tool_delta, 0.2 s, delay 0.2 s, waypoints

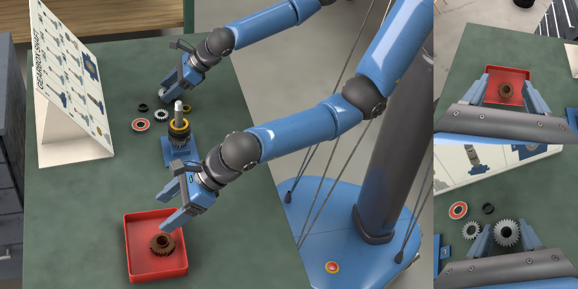R -113 1123 1282, -67 74 -6, -8 0 100, 53. L -79 998 757, -66 74 -10, -15 0 99, 68. Base. Camera 1155, 2 72 69, 100 -3 0

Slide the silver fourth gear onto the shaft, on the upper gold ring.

R528490471499499499490 L501500500 B500500500
